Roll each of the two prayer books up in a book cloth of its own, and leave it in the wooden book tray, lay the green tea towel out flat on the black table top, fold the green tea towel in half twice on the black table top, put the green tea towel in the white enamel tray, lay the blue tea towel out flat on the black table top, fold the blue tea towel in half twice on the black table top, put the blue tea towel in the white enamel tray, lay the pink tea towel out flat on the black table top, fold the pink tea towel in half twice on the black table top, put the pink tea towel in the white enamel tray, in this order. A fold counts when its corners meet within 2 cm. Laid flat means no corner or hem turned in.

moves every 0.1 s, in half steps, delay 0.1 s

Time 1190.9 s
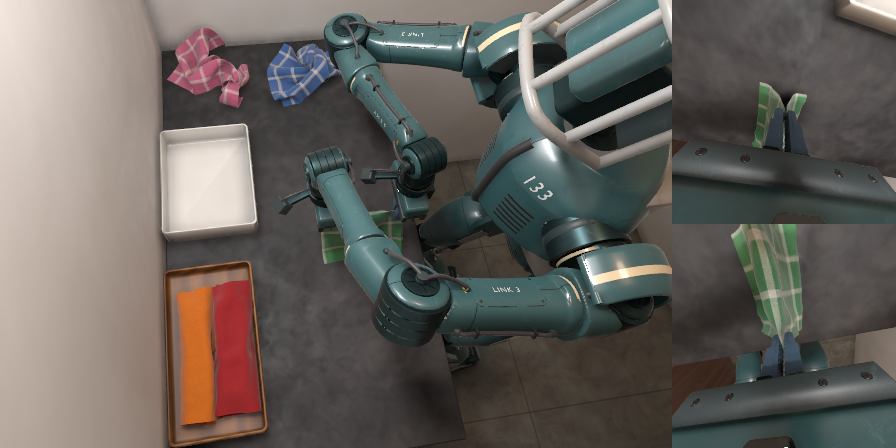C565 R546740366494600499483500599004e518691434 L510740360505600501482500598005e533657294

R496484503 L498488498
L500494500
R500500500 L500498500
hold
hold
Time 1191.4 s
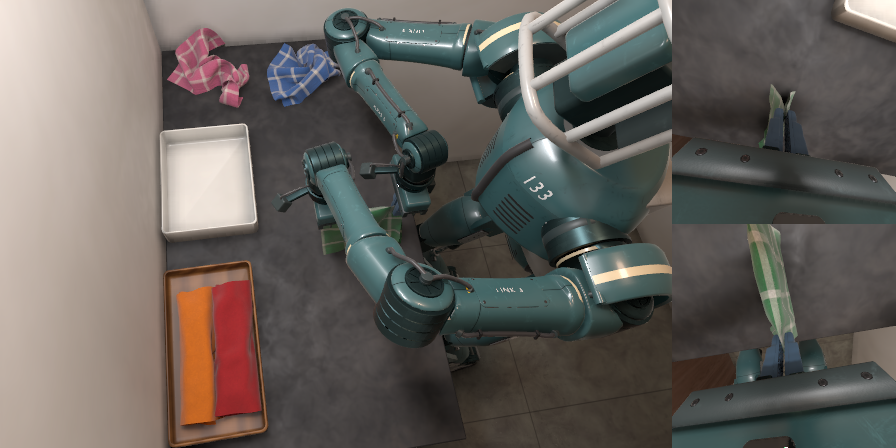C565 R545737366494600499482500598004e518689435 L510737360505600501482500598005e534656293

hold
hold
hold
hold
R498490500500496500500 L498494498500498500500
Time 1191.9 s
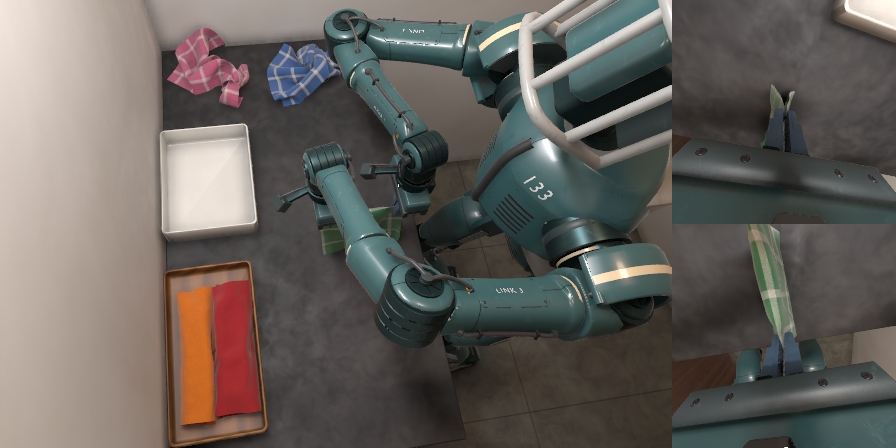C565 R545737366494600499482500598004e518690435 L510737359505600501482500598005e534656293

R496482501500494500500 L495486497500496500500
R496480501 L495482497500494500500
R496486501500496498500 L497486496500494500500
R497490505500492498500 L499490496500494500500
R499492506500490500500 L501492494500490500500
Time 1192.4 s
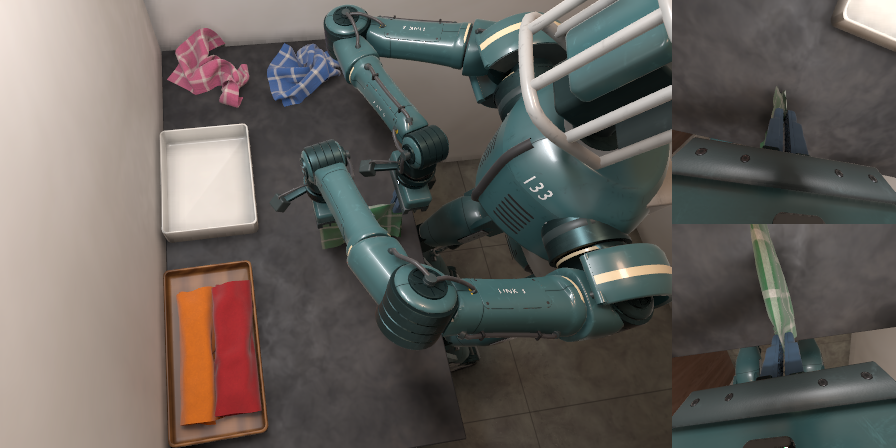C565 R544733366495600499477500597004e518687436 L509734359505600501477500597005e534654292

R497492508498486500500 L501494492498486500500
R495492511498482500500 L502494488498482500500
R494494515496478499500 L504494487498478498500
R494494515496474499500 L506494485496474499500
R492494517496472499500 L506494485496472499500
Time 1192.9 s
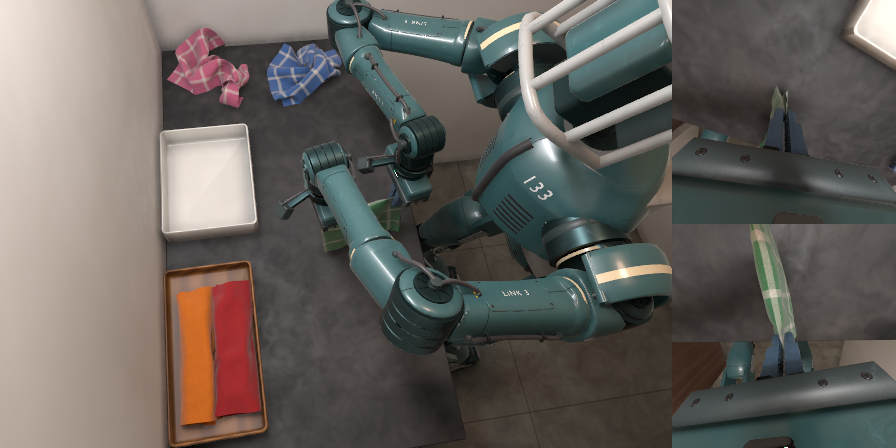C565 R543731370495600496462502592004e520686442 L510732356505600500462502592005e535652290

R490496517496470499500 L508494483496472499500
R490496517495470497500 L510496483495470497500
R488496516495470497500 L510498484495468497500
R488496516495470497500 L510498485495468497500
R488498516497470496500 L512496484497470496500
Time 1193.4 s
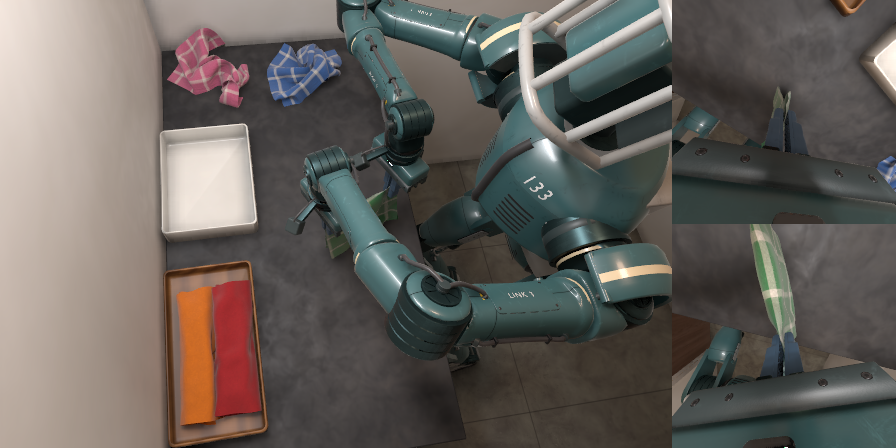C565 R540730375500600490436507576004e524685452 L513731351508600498435507576005e537649288

R488498514497470496500 L512498486497472496500
R487500512495472497500 L513500488495474497500
R487500512495474497500 L515500490495474495500e506486499
R489500512497474496500 L517500492497474494500
R493500509497474494500 L519500491497476494500
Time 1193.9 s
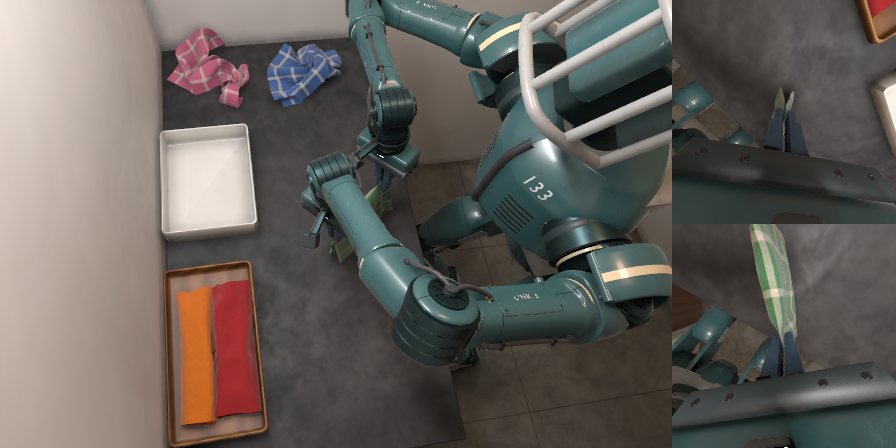C565 R537729378507599488418512557004e528686458 L517731348513599497418512556005e538646286

R495500511497474494500 L523500493497474494500
R497500510495472495500 L527500494497472494500
R499500510497472494500 L532500496497472494500
R499500510497472492500 L534500495497474492500
R501500510497472492500 L534500495497474492500
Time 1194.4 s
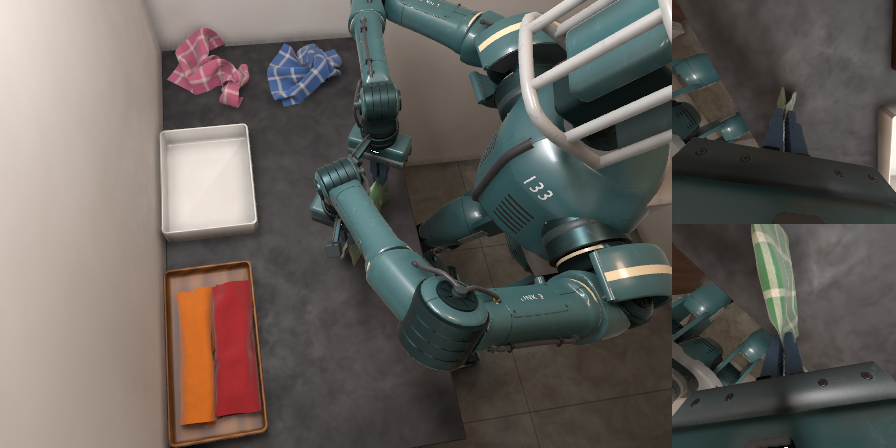C565 R536729380514598488408518536004e531686461 L523731346518598498408518536005e540644284

R503500508497474492500 L536500497497472492500
R503500508499474494500 L536500499499474492500
R503500506499474494500 L534500499499476492500
R503500506499476492500 L534500501499476492500
R505500505499478492500 L533500502499478494500
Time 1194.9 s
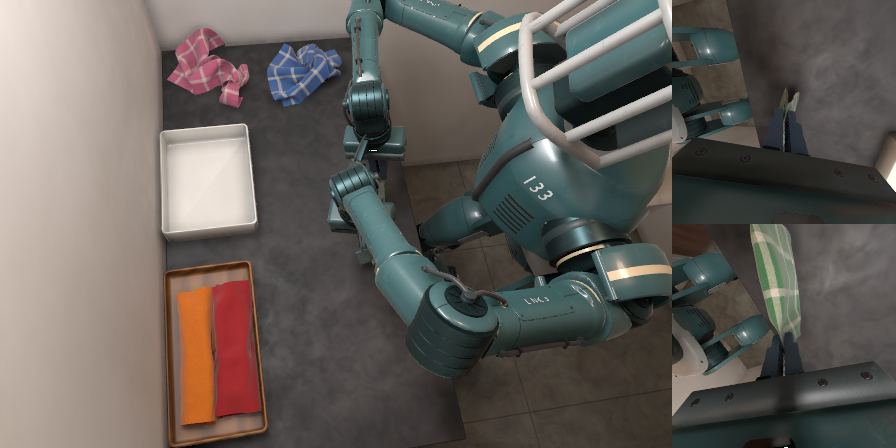C565 R537729382524597491404525512004e531687461 L533731346525597501404525512005e541642282

R505500503499480494500 L531500502501480494500
R504500501499482496500 L527500502501482494500
R502500502501484496500 L523500503499484494500
R502500502501488496500e493494493 L518500502499488496500
R502500502499490496500 L514500500500492498500
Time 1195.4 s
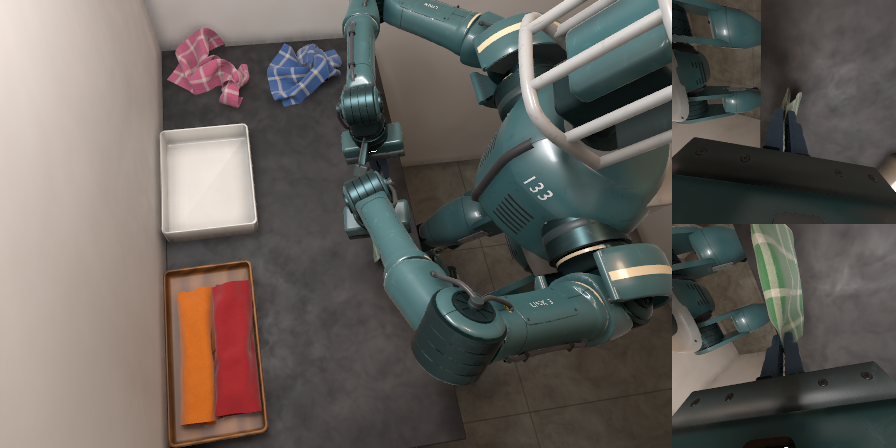C565 R538729383530595496405530495004e529687459 L541731347530595506405530494005e542641280

L508500501502494498500
R500500500
L500500500500500500500
hold
hold
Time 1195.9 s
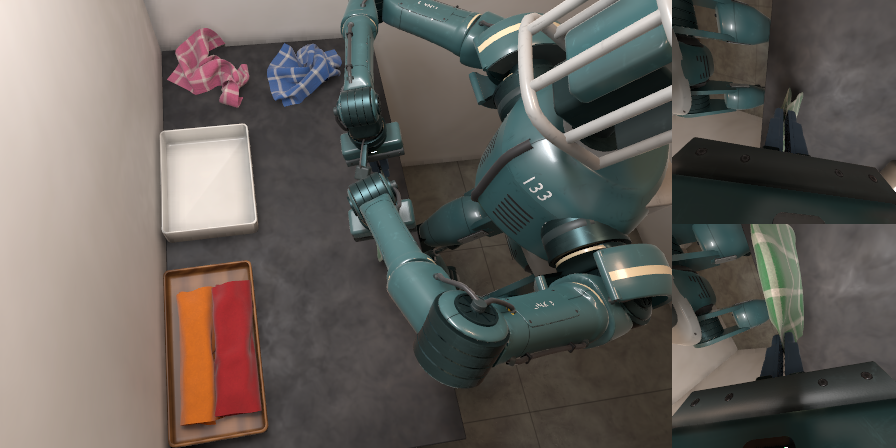C565 R538729384531595497405531492004e529687459 L542731347530595508405531492005e543640280

hold
hold
hold
hold
hold
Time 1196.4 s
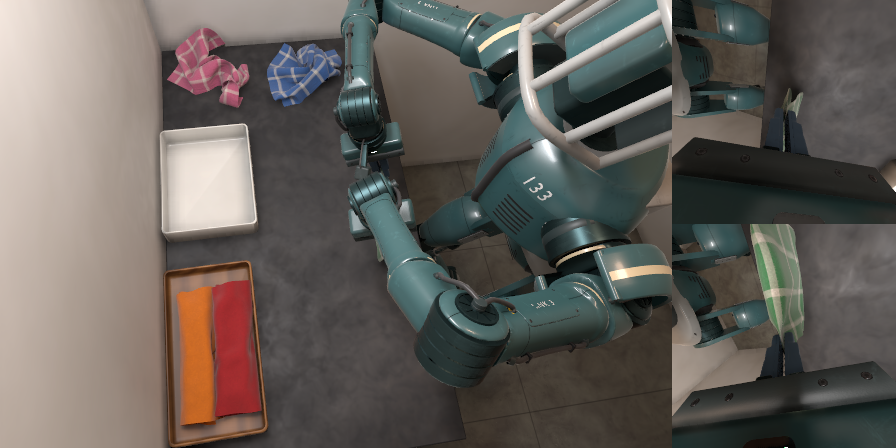C565 R538729384531595497405531492004e529687459 L542731347530595507405531492005e543640280

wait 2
R508500501500500498500 L512500500500500498500
R519500504499498494500 L523502503501500494500
R529500506501498492500 L531502506501498492500
R535500505501498490500 L537502505501498492500
R539502505501496490500 L543500506501498490500
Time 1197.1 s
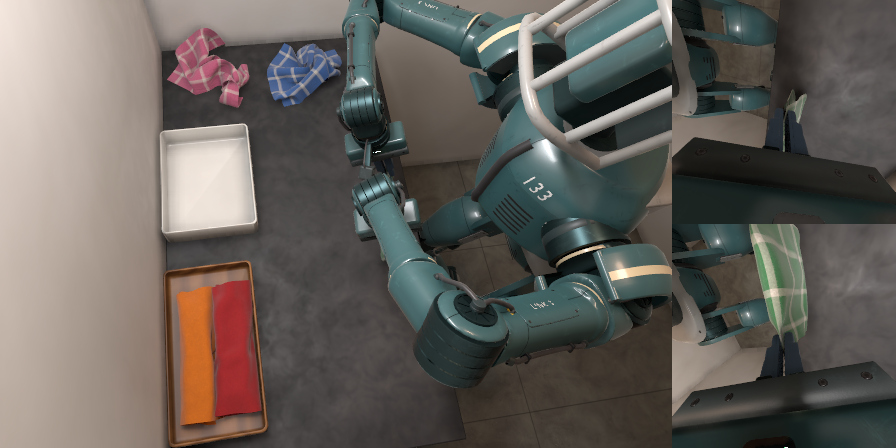C565 R543729384535593497407535491004e530688460 L547731347534594508407535491005e543641280

R543502506500496488500 L547502508500496488500
R545502508502496488500 L549502507502496488500
R545502508502496488500 L549502507502496488500e499496506
R545502506502496486500 L549502507502496486500e500486516
R543502506500498486500 L547504506502498486500e501484522
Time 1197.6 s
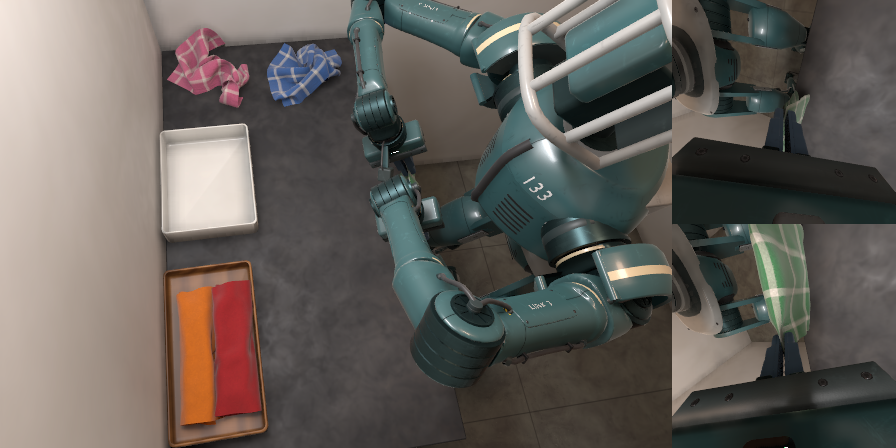C565 R556730386547588500412547488004e531690460 L561731350545588511412546489005e542640282

R539502505500498488500 L543504506502498488500e502488518
R535502505502498488500 L539504505501498490500
R527504504503498490500 L531504504501498490500
R521504503501498490500 L523504503501500490500e495504507
R516506502501498492500 L516506502501500492500e495502511
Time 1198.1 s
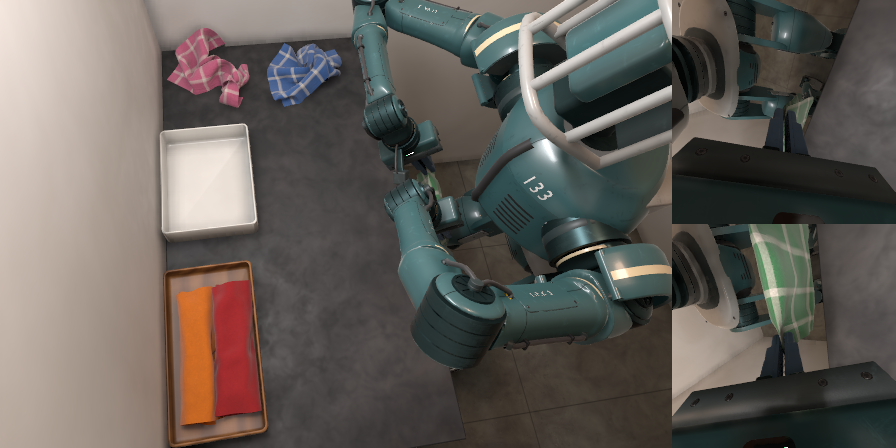C565 R564731388556583502418556488004e532693461 L571733351554583513418555488005e542640285

R512512502501500494500 L512510502501500494500e495504511
R510518501499500494500 L510518501501500494500e491512509
R510520503499500494500 L508522503501500494500
R508524503501500496500 L508526503501500494500
R508530501501500496500 L508530501501500496500
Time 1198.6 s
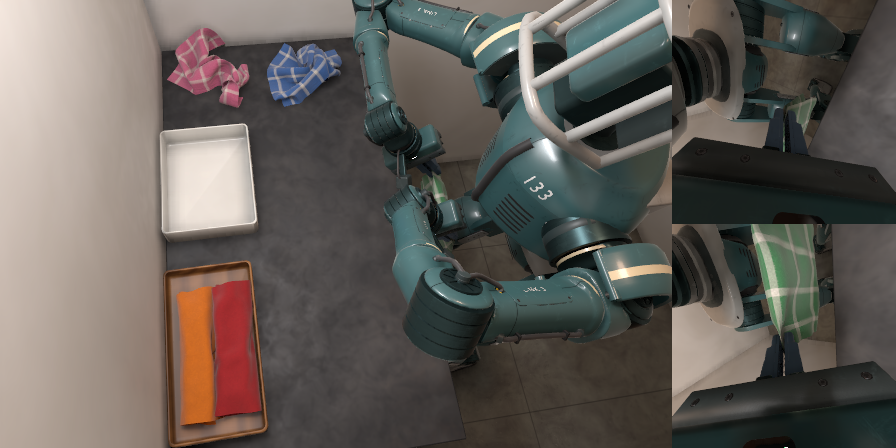C565 R567735388560580503421560488004e533696461 L573737351558580513421560488005e539644288

R508532499501500496500 L508532501501500496500
R506532501499500496500 L506532501499500496500
R506532501499500496500 L506532499499500496500
R506532501501500496500 L506532499501500496500
R504530499501500496500 L504530501501500496500
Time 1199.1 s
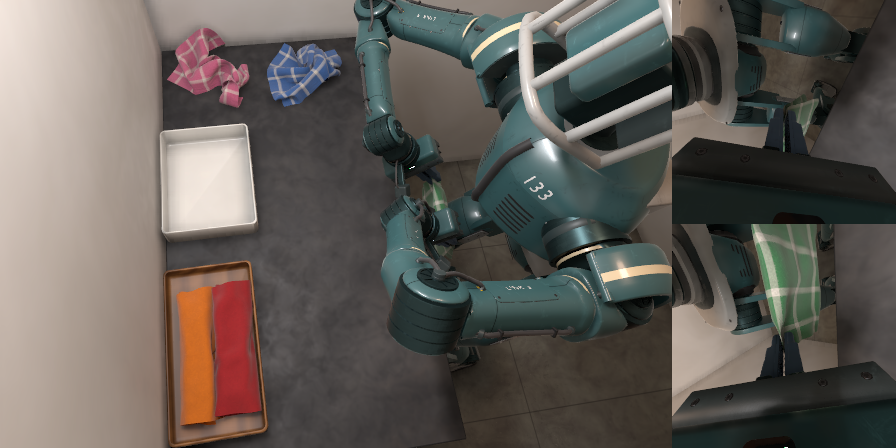C565 R569745388564577504424563488004e535701461 L576746351562577514424564489005e535651290

R504526499501500494500 L502528502501500496500
R502524502 L502524500499500496500
R500520500499500496500 L502520500499500494500
R498516500501500494500 L498514500501500494500
R496512501501500492500 L494512499501500494500
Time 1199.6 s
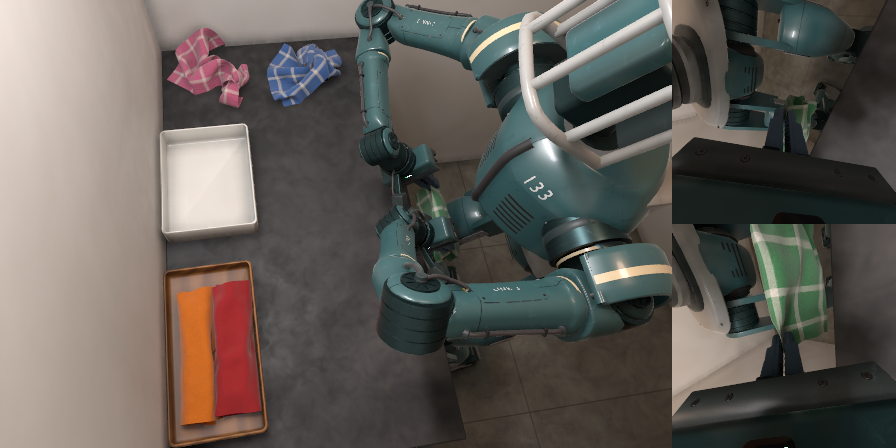C565 R569751388567574504426567489004e536704460 L576752352566574514426567489005e533659291

R490510499501500492500 L488512498501498492500
R486510498501500492500 L486510498501500492500
R481510496501500492500 L481510496501500492500e498532484
R479508497501500492500 L477508497501500492500e499536478
R475508495501500494500 L475508495501500494500
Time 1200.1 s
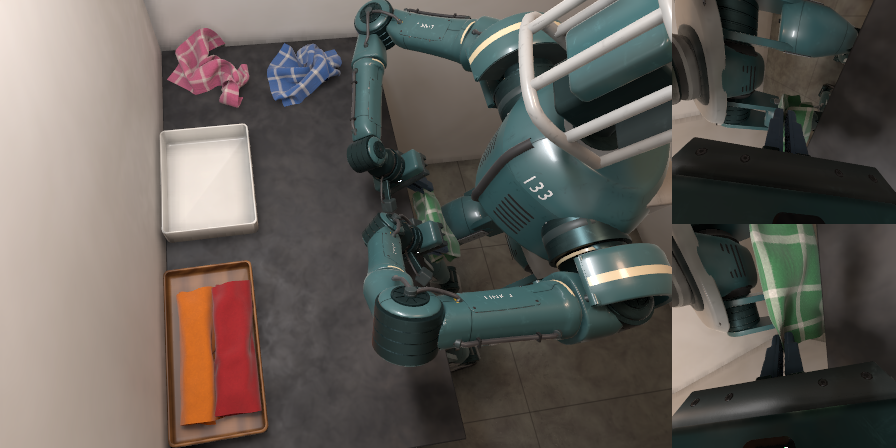C565 R566754388572569504432572489004e535706459 L572755351571569515432572490005e533667287

R473508496501500494500 L475508495501500494500
R473508498501500496500 L475506495
R473506498 L473506496500500498500
R473504496e491494491 L471506496
R471504496e488494487 L471506496
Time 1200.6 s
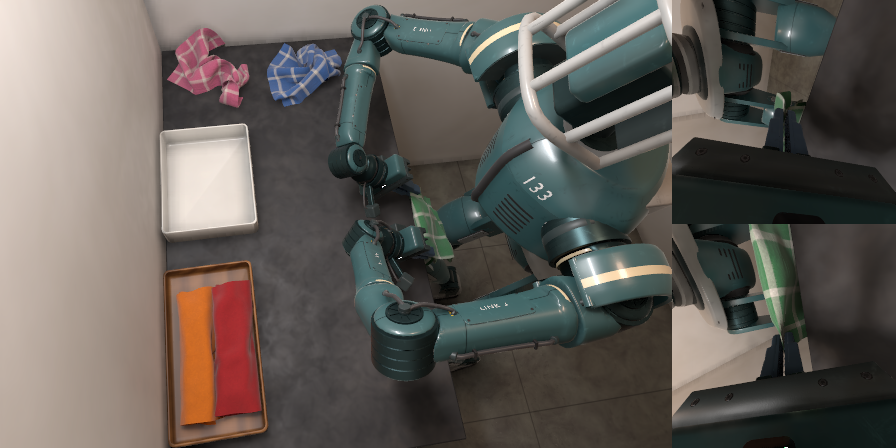C565 R559755387575566505435575490004e533706456 L565757350573566516435575490005e533671285

R467506494e490498487 L469504496
R465506495e490498485 L465504495
R461504495 L461504495
R459504494 L459504494
R457504494 L457504494
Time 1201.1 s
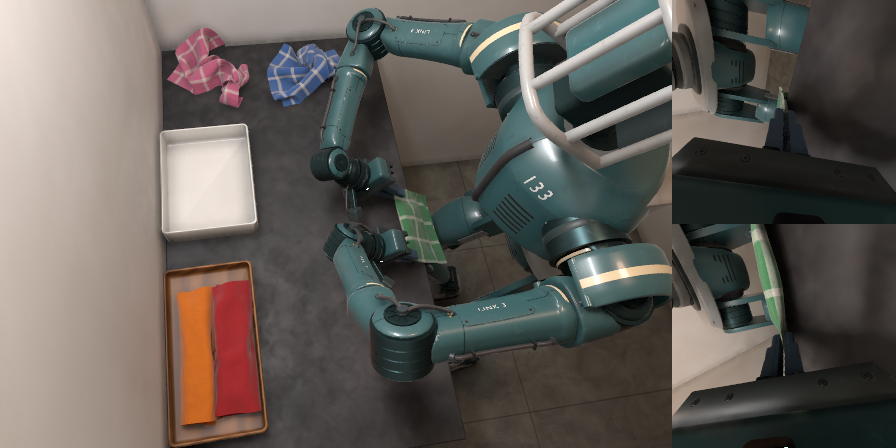C565 R549756385575566505435575490004e531706452 L556758349573566516435575490005e533672286

R455506494 L455504494
R453504492 L455504494
R453504492 L455504492
R453504494 L455504492
R453504494 L453504494
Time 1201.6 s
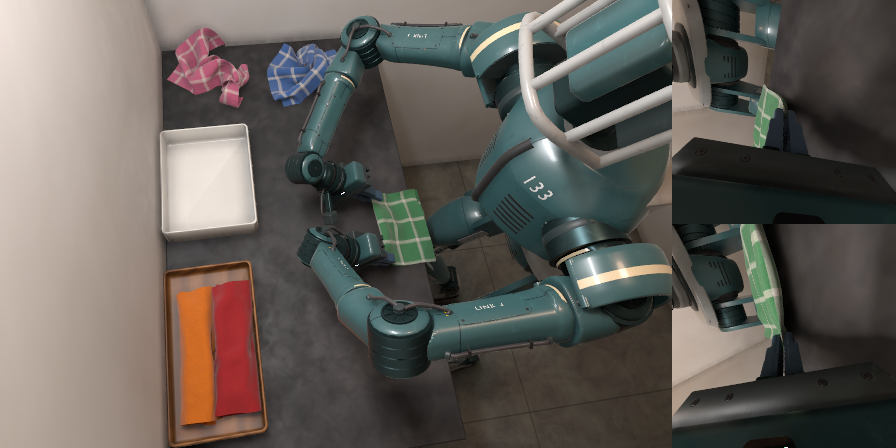C565 R537758383575566505435575490004e527706446 L543759347573566516435575491005e532676287

R455504494 L455502494e499526506
R456504492 L457502494e500530502
R457502494 L456504492e499528508
R459502494 L459504494e500516514
R463504495e484484474 L465504495
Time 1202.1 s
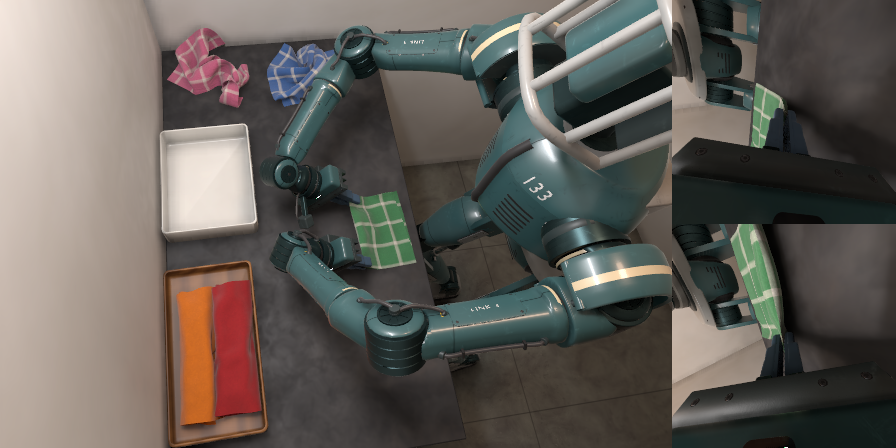C565 R524758382575566505435575490004e524705438 L531760345573566516435575491005e532682290

R467504496e483478476 L467502494
R469502496e485482476 L469502496
R473500496 L473502498500500498500
R479500497 L479502497
R484502498 L485500496
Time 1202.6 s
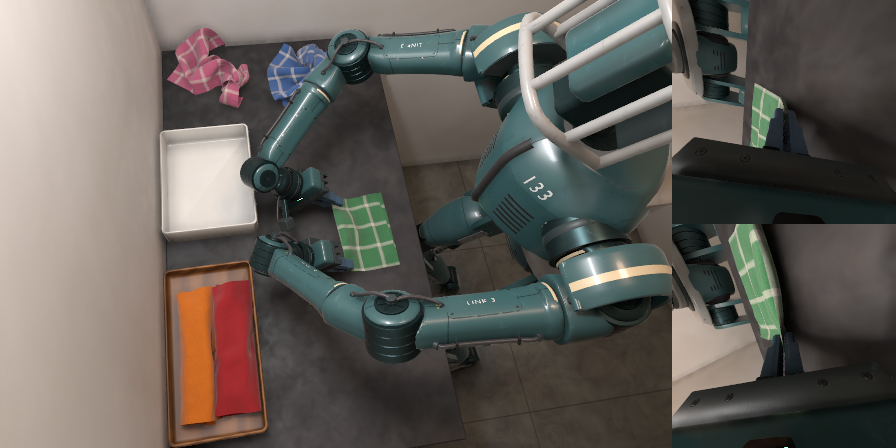C565 R516759380575565505435575490004e521702432 L522760344574565516435576491005e532685295

L492500497
R498500500502500500500
R500500500
hold
hold
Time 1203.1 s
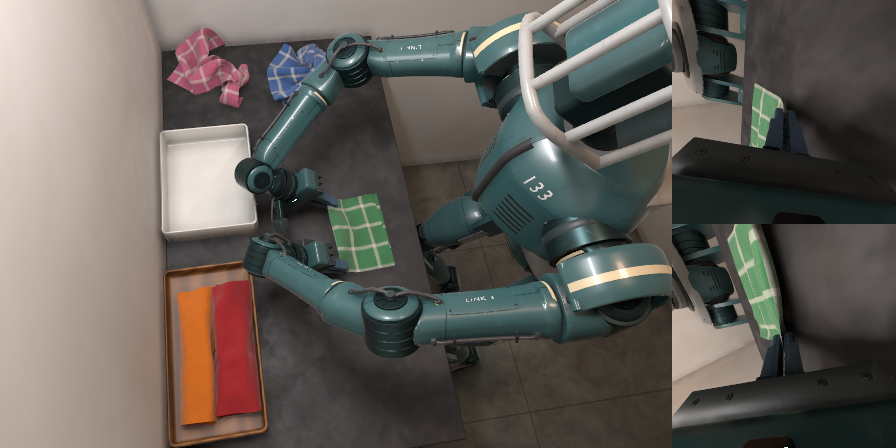C565 R514759380575565505435576490004e520702431 L521760343574565516435576491005e532686295

R498502500 L498502500500498500500
R496504501 L496504501
R492506499 L494506499
R492506499 L492506499
R492506499 L490506499
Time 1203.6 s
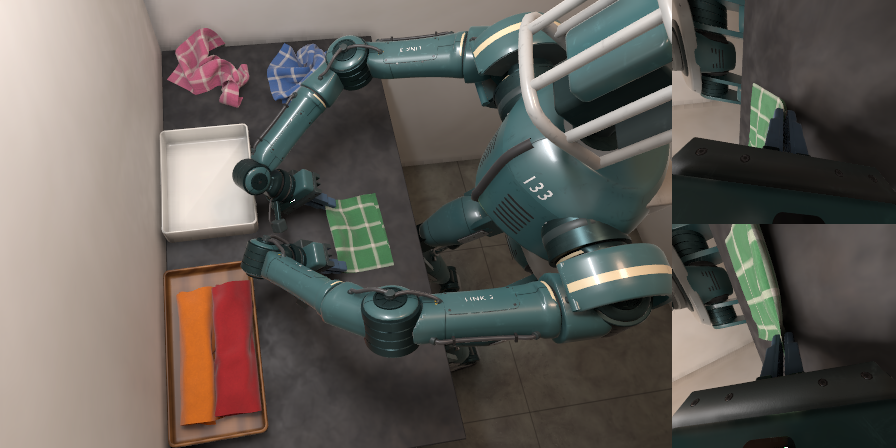C565 R513760380576565505435576490004e520702429 L519761343574566517435575490005e532687296

R492504499 L492504499
R492504499 L494504499
R494504499500500502510 L494504499500500500505
R498502498500500502505
R498498500500500500504 L500500500500500502506
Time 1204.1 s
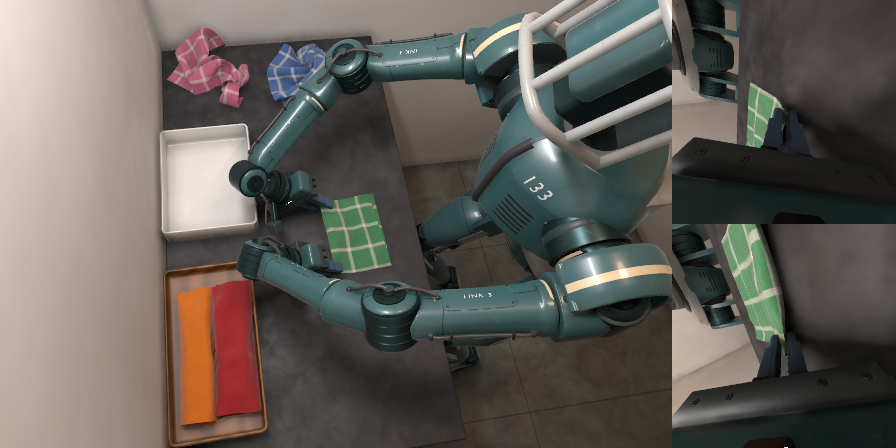C565 R511761380575566505435575490013e520702428 L518762343574565516435575490010e532689298

R498498500498500500500 L500498500
R500498498498500502506
R500498500 L498496500498498502500
R498498500500500502500 L498496500498500502503
R496498501500500502500 L496496499500500502500
